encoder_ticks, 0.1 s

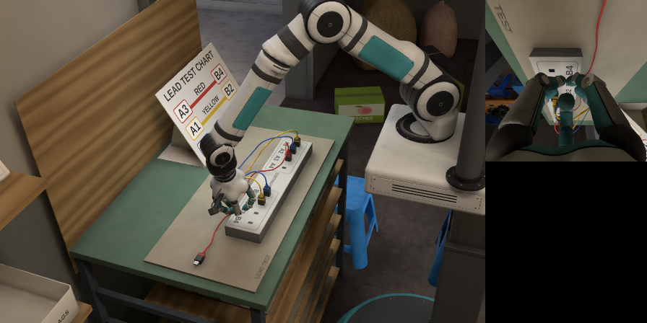R joints -32 43 101 -18 46 100, 515 222 110, 0 -27 -96, 59 -78 21, 23, tips 0 -14 147, 13 -4 147, 14 19 147, 13 -17 93, -23 -7 147. Torso joints 810. Base. Camera -49 1282 1122, 36 -73 -58, -91 -40 -8
1681,2538,3199,1843,2568,3186,23,0,-14,147,13,-4,147,14,19,147,13,-17,93,-23,-7,147,810,0,0,2048

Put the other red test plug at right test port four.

1710,2526,3207,1960,2494,3070,24,0,-14,147,13,-4,146,15,19,147,12,-17,94,-23,-7,147,810,0,0,2048
